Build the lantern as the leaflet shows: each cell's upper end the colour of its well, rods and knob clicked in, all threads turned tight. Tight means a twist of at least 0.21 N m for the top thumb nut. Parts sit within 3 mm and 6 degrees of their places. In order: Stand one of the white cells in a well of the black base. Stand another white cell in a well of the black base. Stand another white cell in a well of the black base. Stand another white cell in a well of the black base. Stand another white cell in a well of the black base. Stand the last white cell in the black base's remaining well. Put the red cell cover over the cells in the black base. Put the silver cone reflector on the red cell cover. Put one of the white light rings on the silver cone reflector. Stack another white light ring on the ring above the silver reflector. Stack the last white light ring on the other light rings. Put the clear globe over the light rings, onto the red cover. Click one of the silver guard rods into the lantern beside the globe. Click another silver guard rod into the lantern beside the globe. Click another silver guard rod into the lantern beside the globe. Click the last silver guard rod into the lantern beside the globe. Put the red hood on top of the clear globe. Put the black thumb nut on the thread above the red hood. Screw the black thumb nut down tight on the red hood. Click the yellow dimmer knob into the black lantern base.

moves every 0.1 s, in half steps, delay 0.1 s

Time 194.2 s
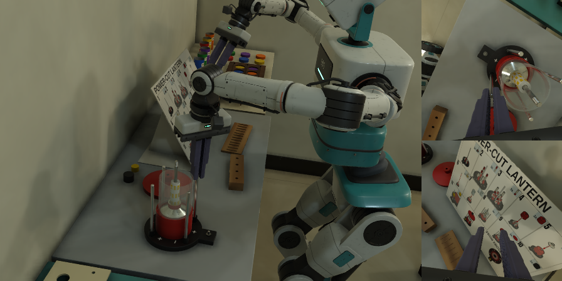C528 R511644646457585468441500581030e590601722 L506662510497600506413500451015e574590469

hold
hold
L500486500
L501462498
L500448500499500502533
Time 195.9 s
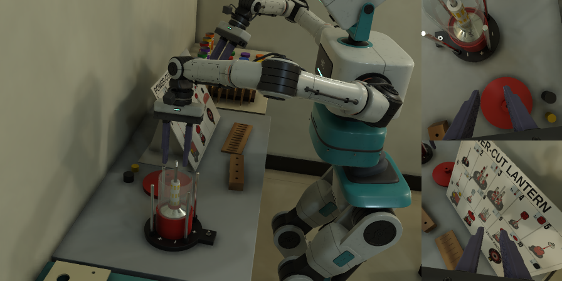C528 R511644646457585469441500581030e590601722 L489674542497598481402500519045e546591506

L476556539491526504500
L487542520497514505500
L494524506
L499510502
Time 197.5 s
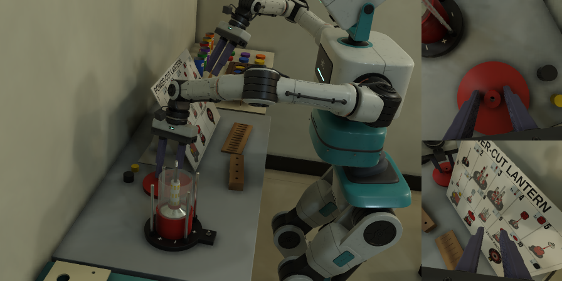C528 R511644646457585468441500581030e590601722 L484694552489596475408500540045e540602519

L500500500500500500460
L500500500500500500460
L500500500500500500490
L500500500500500500490
L500496500500500500490
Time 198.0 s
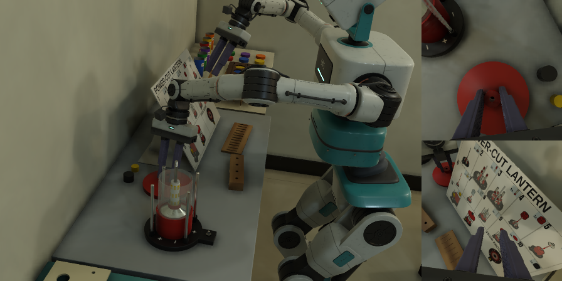C528 R511644646457585468441500581030e590601722 L484694552490596475408500540029e540602519

L501476498
L502450497
L510424485
L520410472
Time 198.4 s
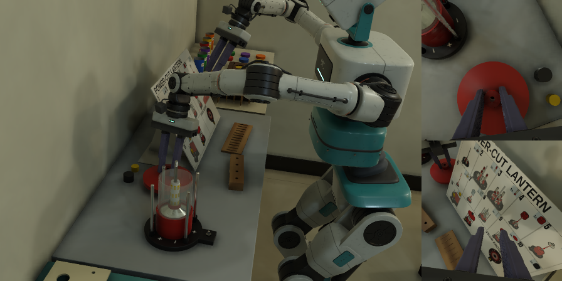C528 R511644646457585468441500581030e590601722 L484687552489596475408500540029e541599518

L523404462
L525404459500498500500
L523408455
L520412452499496497500e534454464
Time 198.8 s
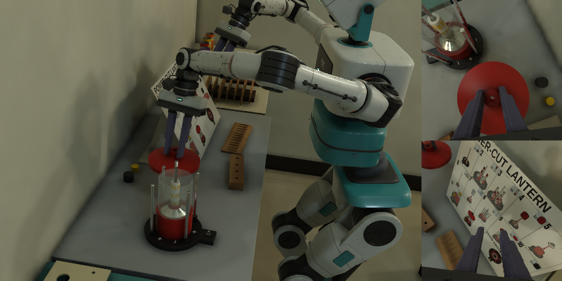C528 R511644646457585468441500581030e590601722 L489666543489596475408499539029e547587508

L516418450
L511422447498496499500
L508428445
L505434446500496500500
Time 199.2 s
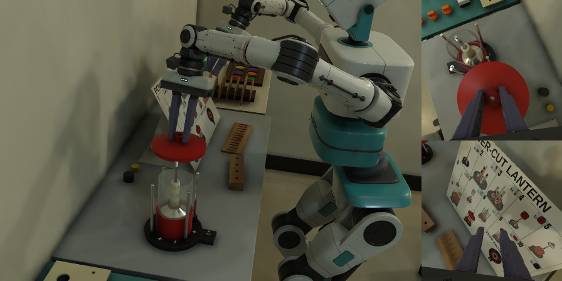C528 R511644646457585468441500581030e590601722 L492648532490596475407500537029e554579499

L502444451
L502456460
L501476478
hold
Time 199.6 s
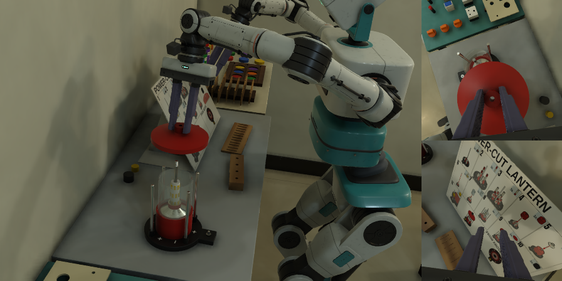C528 R511644646457585468441500581030e590601722 L493637522490596475407500536029e559575494

hold
L499500502
hold
hold
L501500478
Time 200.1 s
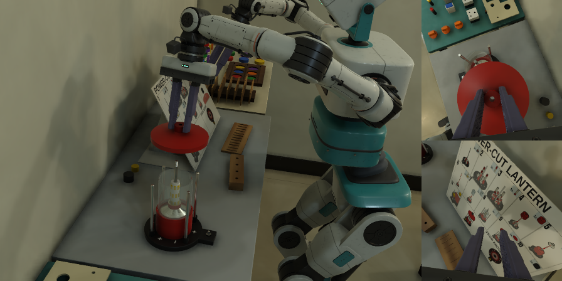C528 R511644646457585468441500581030e590601722 L493636522490596475407500536029e559575494

L499500452
L499500431500498500500
L500500422
L500502429
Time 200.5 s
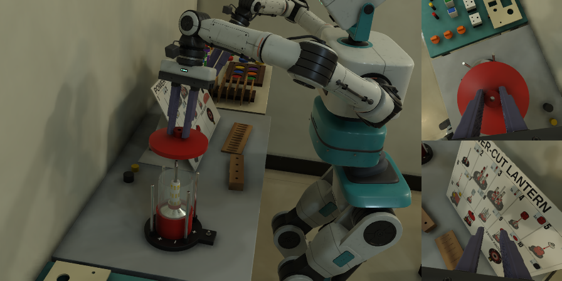C528 R511644646457585468441500581030e590601722 L493636512491596475406500535029e562576489

L501506441
L500520463e511506483
L500534484
L501534498
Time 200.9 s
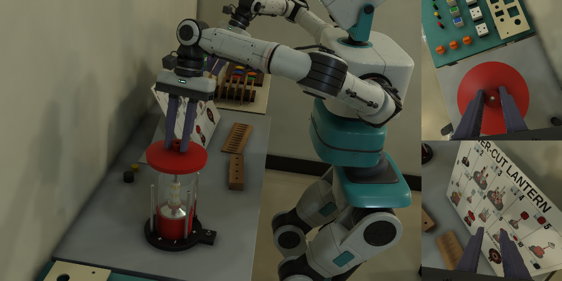C528 R511644646457585468441500581030e590601722 L492639500491596475406500535029e565579483

L500530500
L500528500
L500526500
L500524500
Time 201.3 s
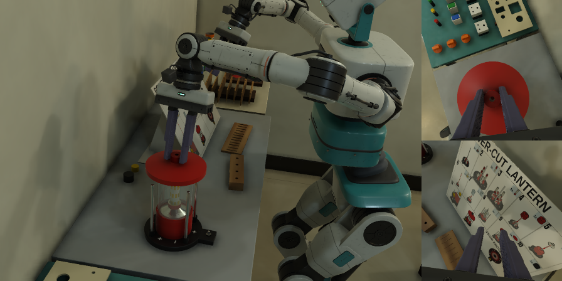C528 R511644646457585468441500581030e590601722 L492646499491596474406500535029e565581481

L502524501
L502524501
L500522500
L500514500
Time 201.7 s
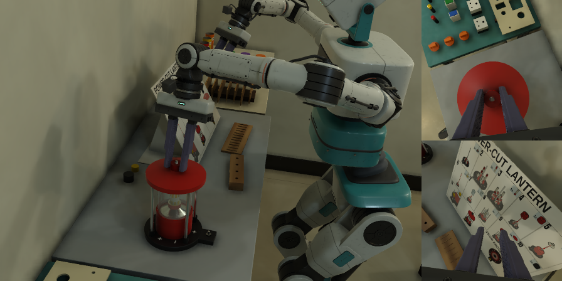C528 R511644646457585468441500581030e590601722 L493651499491596474406500535029e565583480

hold
hold
L500500500500500500510
L500500500500500500509
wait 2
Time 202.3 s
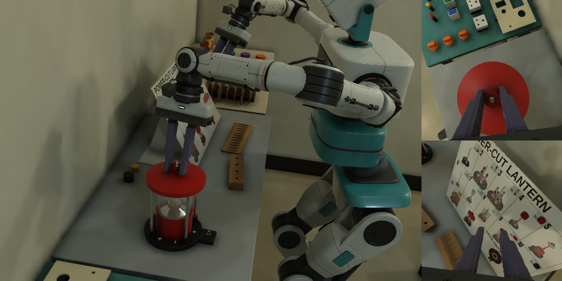C528 R511644646457585468441500581030e590601722 L493653499491596474406500535029e564584480

hold
hold
L501496503
L505482516
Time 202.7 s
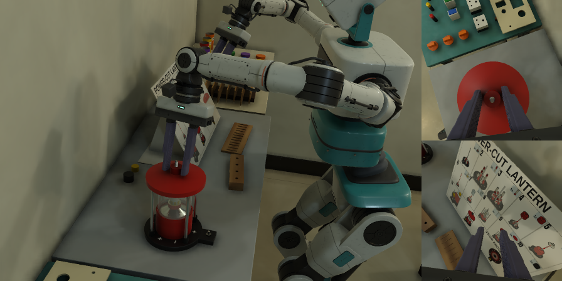C528 R511644646457585468441500581030e590601722 L493653499491596474406500535038e565584480

L507468533500504500508
L497470546499512502500
L485482556497520501500
L465502567496534503500
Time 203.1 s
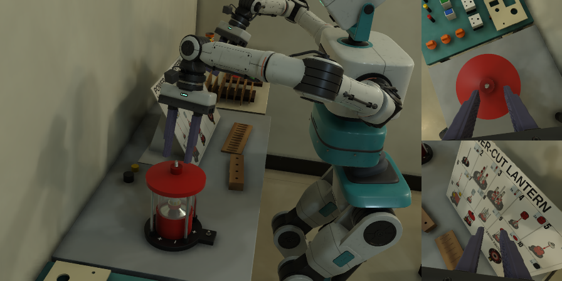C528 R511644646457585468441500581030e590601722 L493648507488596474409500541046e564581483

L447522576494546503500
L438538578493552505500e462506548
L438546578492554510500
L442552575491556511500
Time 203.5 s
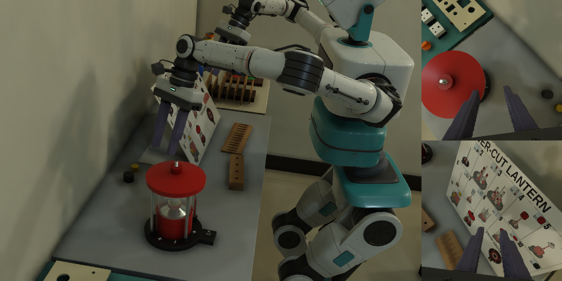C528 R511644646457585468441500581030e590601722 L481653524477594476428500570046e556582492

L443560574493556512500
L442564571495554513500
L443566569495554513500
L444566567498554512500
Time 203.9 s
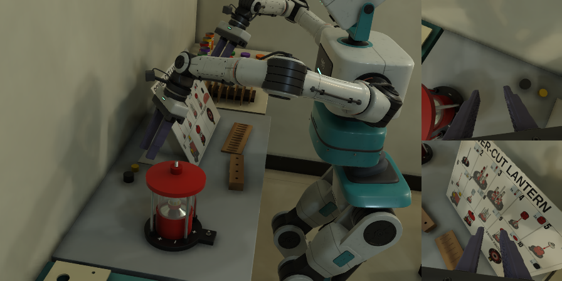C528 R511644646457585468441500581030e590601722 L469666540460590484463500593046e549588500

L443568566499554511500
L444568565500554512500
L447566558500548512500
L463558539502534508500
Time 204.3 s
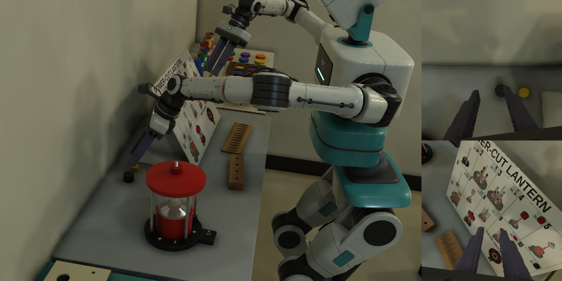C528 R511644646457585468441500581030e590601722 L457681555450587501502500600046e544599505

L479552521502520505500
L492532507
L497514501
L498504499
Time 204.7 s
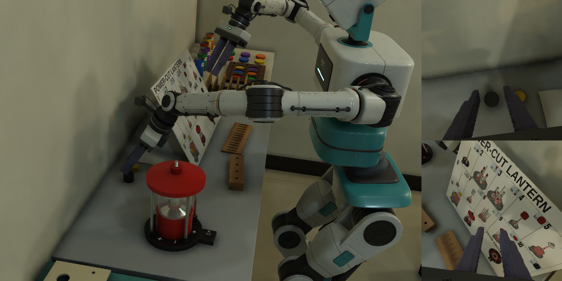C528 R511644646457585468441500581030e590601722 L453690560448585508515500599046e542608508

L501504498
hold
hold
hold
L499516497
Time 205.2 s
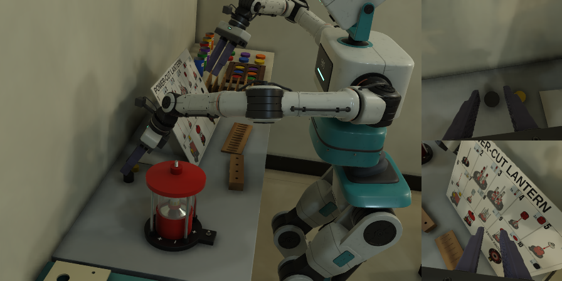C528 R511644646457585468441500581030e590601722 L453691559448585508515500599046e542608508

L500532496
L502534497e497514505
L500526500502500501460e497510505
L500514500502500501460e498504503
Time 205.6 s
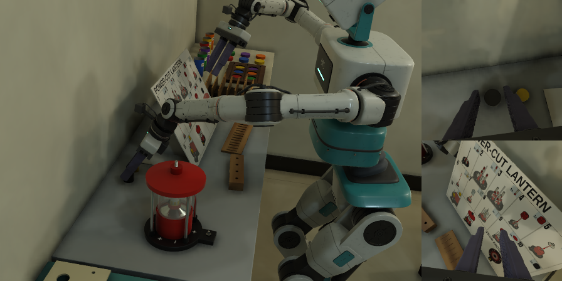C528 R511644646457585468441500581030e590601722 L453696559448585508515500599046e542611509

L500506500500500500460e499504502
L500500500500502500460
L500500500500500500490
L500500500500500500490
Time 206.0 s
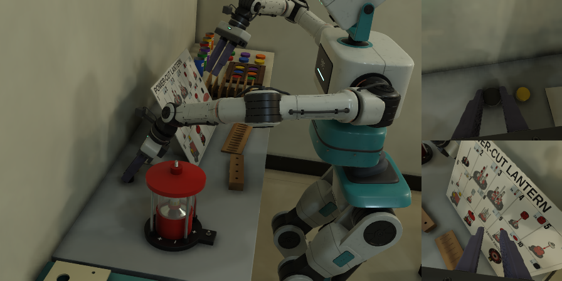C528 R511644646457585468441500581030e590601722 L453698559448585509516499599030e542612509

L500496500500500500490
L501476498500498500500
L506452494500494500500
L520436477500482500500
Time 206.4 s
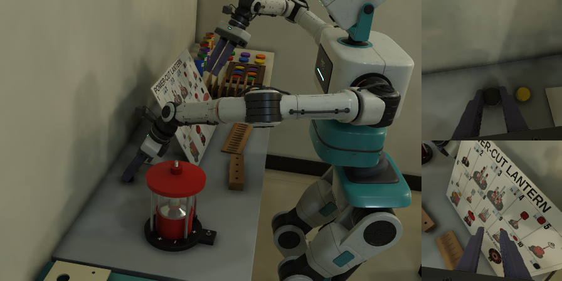C528 R511644646457585468441500581030e590601722 L453696559448585508515499599030e542610508

L534428459500470500500
L547426448499460497500e521436470
L553426442499454497500e523436474
L553428438498452499500e524444477
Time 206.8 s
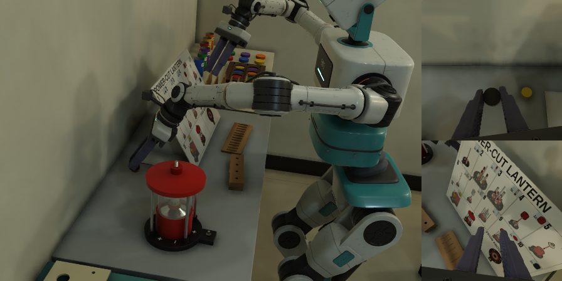C528 R511644646457585468441500581030e590601722 L460681551447585498494499600030e545599502

L554432436498450499500e525450480
L553434438501446498500
L553436438501444498500
L551440437499444497500
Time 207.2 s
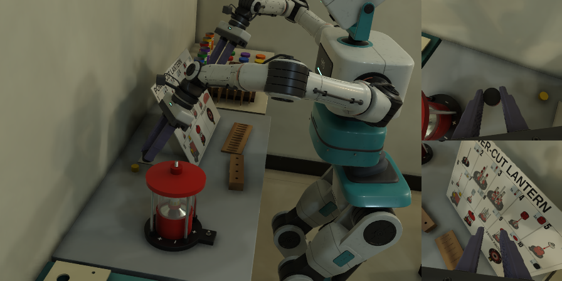C528 R511644646457585468441500581030e590601722 L471665537451585479458499591030e551587497

L548444438499444497500
L547448439498442499500
L546450441498442499500
L545454443498442499500e510476506
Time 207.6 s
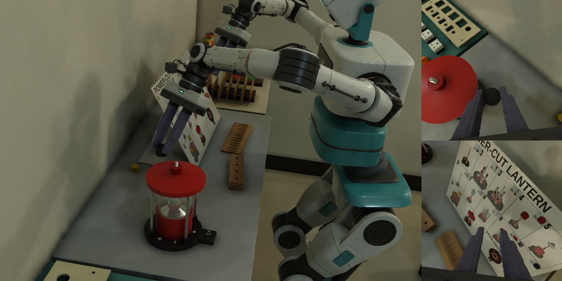C528 R511644646457585468441500581030e590601722 L482653524465585461424499565030e555581495

L542458445500444500500e510478506
L536464451500450500500
L531472460499460497500
L517484477499478497500
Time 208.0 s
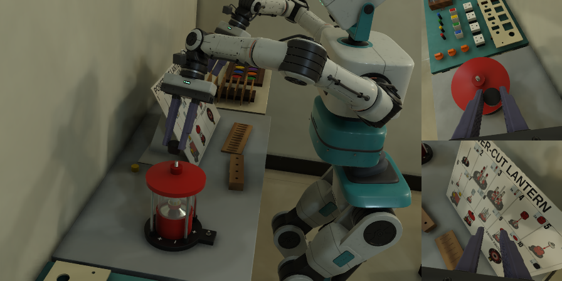C528 R511644646457585468441500581030e590601722 L491643512484585450404499529030e557577495

L506494494500492500500
hold
hold
L497502480
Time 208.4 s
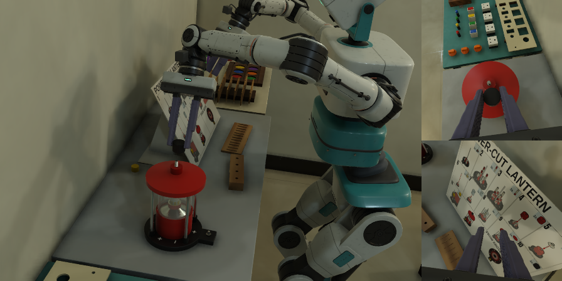C528 R511644646457585468441500581030e590601722 L493641509490585448402499518030e558576495

L498502462
L499504456
L498506462
L498512478
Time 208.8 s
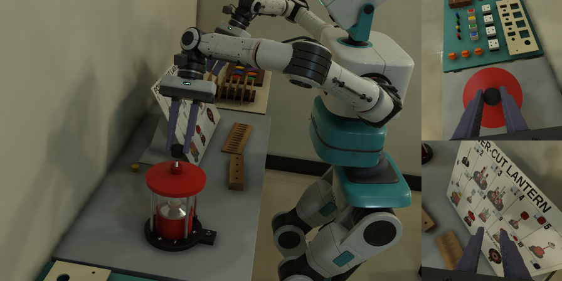C528 R511644646457585468441500581030e590601722 L493642502490585449402499519030e559577491

L499518493
L500522500
L500522500
L500514500
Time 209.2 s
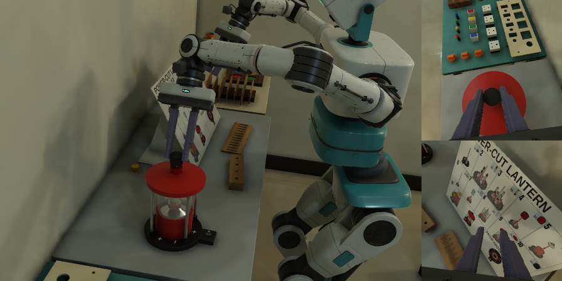C528 R511644646457585468441500581030e590601722 L493645500490585449402499519030e560579490

hold
hold
L500506500
L500502500500500500510
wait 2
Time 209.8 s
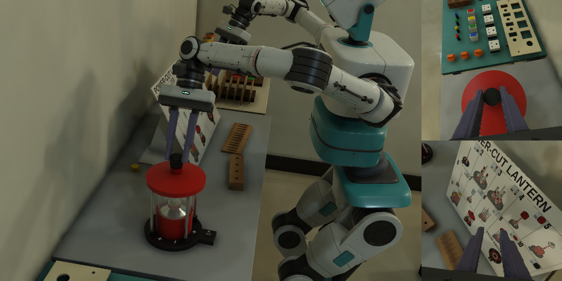C528 R511644646457585468441500581030e590601722 L493646500490585448402499519030e559579490

L500500500
L500498500503498499500
L501500503513484498500
L501502503521470496500
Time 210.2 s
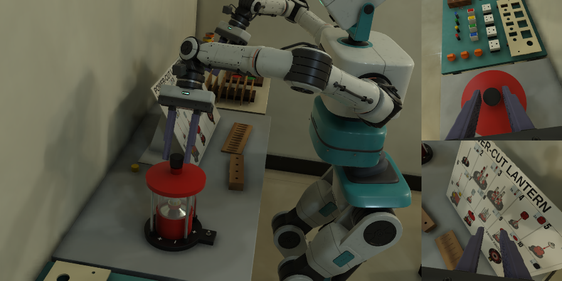C528 R511644646457585468441500581030e590601722 L493646500490585449402500518040e559579490

L501502503526462498500
L501502503529460502500
L503502502528460504500
L501504503528460504500
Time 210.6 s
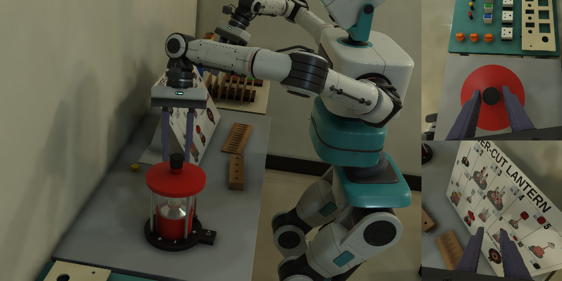C528 R511644646457585468441500581030e590601722 L493646500503594465400500491040e558582489

L500502504528460507500
L500504504526460510500
L499504502525462512500
L499504502523464513500e528504465
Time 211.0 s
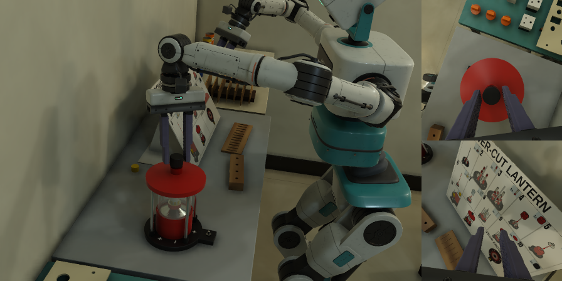C528 R511644646457585468441500581030e590601722 L493647501505599487408500461040e560585484

L499502502516476509500
L499500502507490504500
L499500502503496502500
hold
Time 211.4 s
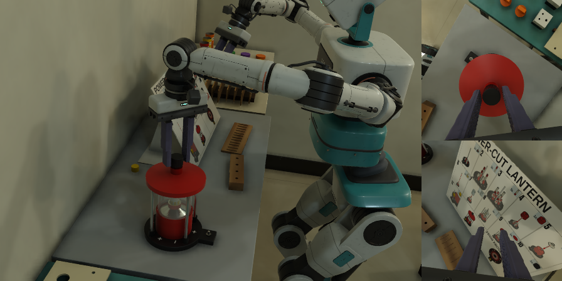C528 R511644646457585468441500581030e590601722 L493647501500600500417500445040e564586479

hold
hold
L500500500500460500460
L500500500500432500500
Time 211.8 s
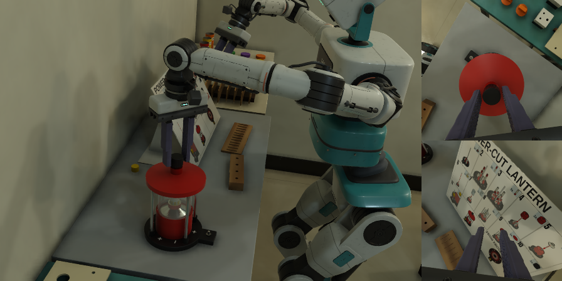C528 R511644646457585468441500581030e590601722 L493647502500600501417500444040e565586479

L500500500500468500500
L500500500500522500500
L500500500500568500500
L500500500500598500500
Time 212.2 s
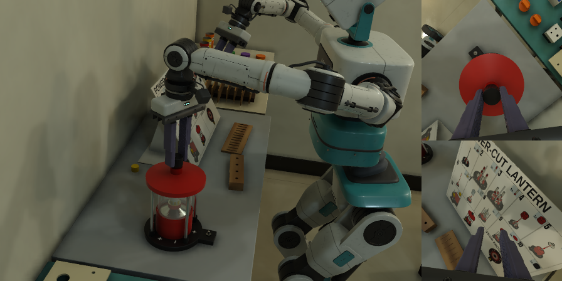C528 R511644646457585468441500581030e590601722 L493647501500600501430500429031e565586479

L500500500500608500500
L500500500499608502500
L500500500499608502500e501502498
L498500499499610502500
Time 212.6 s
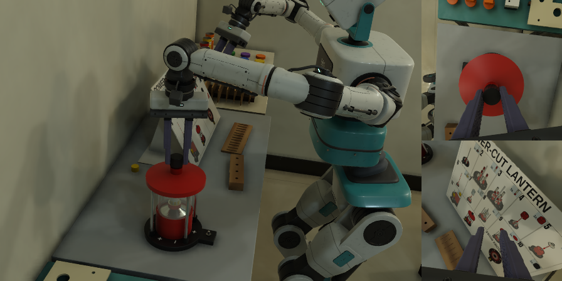C528 R511644646457585468441500581030e590601722 L493647502500600500400500499031e564588478

L498500499499610502500
L498500499501608503500
L498500499501608503500
L497500501501610503500
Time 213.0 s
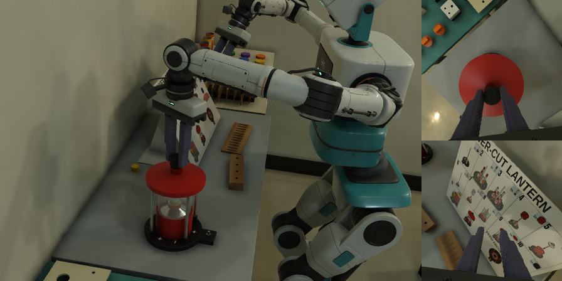C528 R511644646457585468441500581030e590601722 L493647501500600500432500573031e564589478

L497500501501610503500e501500498
L497500501501610503500
L497500501502610501500
L497500501502610501500
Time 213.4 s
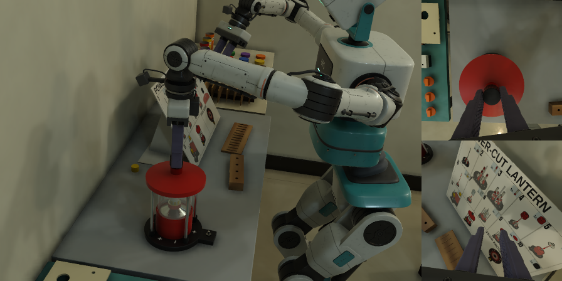C528 R511644646457585468441500581030e590601722 L493648501500600500508500600031e564590478

L499500502502608501500
L498500503502608501500
L498500503502610501500
L498500503502610501500e501502498
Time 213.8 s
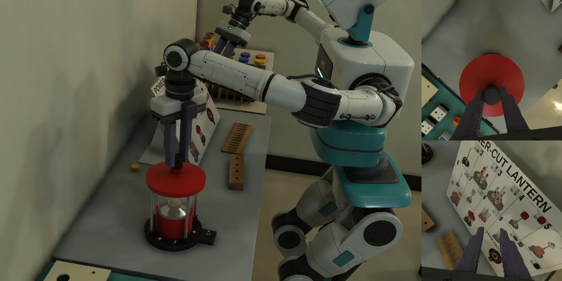C528 R511644646457585468441500581030e590601722 L493648501500600500579500561031e563592477

L498500503502610501500
L498500503502610501500
L501500503503610499500
L501500503501610498500
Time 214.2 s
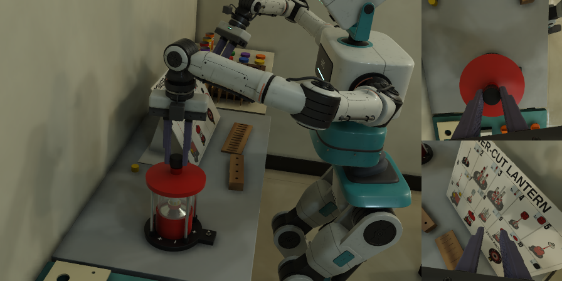C528 R511644646457585468441500581030e590601722 L493648501500600500598500483031e563593477

L501500503500610500500e500500500
L501500503500610500500
L501500503500608500500
L501500503500604500510
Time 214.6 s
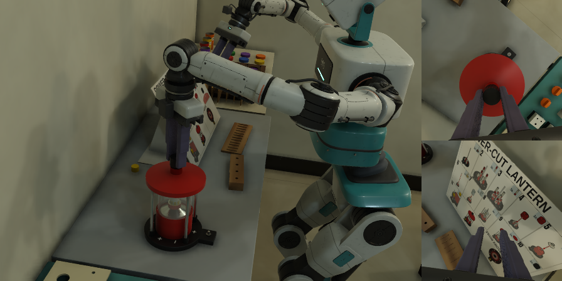C528 R511644646457585468441500581030e590601722 L493648501500600500553500415031e563594477

L501500503500582500509
L502500501500556500500
L502500501500530500500
hold
